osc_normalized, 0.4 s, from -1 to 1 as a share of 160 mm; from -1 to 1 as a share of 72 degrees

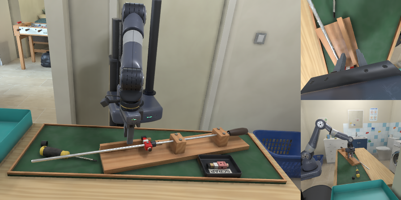R 530 -111 861, -1 0 -100, -100 -3 1, 34. Base. Camera 1200 -274 1332, -86 30 -42, 29 95 8

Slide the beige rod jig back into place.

[0.003, -0.009, -0.161, 0.000, 0.000, 0.000, 0.50, 0.000, 0.000, 0.000]
